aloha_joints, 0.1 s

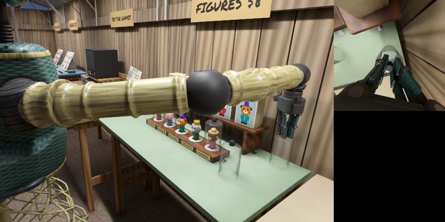R joints 102 45 75 54 100 90 -50, 940 -526 151, 0 -1 -100, 86 -51 0, 16. Torso joints 542. Base. Camera 94 -955 505, 51 80 -32, 85 -53 2
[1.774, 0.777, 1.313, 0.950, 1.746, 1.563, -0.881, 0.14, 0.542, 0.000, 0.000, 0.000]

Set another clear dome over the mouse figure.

[1.783, 0.777, 1.314, 0.950, 1.748, 1.572, -0.880, 0.07, 0.542, 0.000, 0.000, 0.000]
